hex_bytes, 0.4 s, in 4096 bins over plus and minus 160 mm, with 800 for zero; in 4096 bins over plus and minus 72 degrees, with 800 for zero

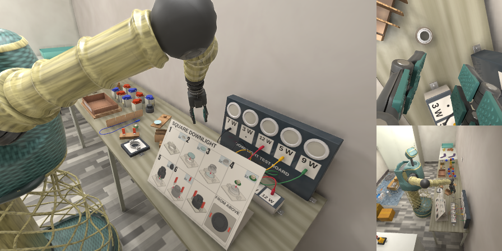R 73 481 849, 16 97 17, 98 -17 8, 45. Base. Camera 685, 2 53 85, 100 -4 0

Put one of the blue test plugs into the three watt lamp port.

B6939A80D7CF86795C99E800800800
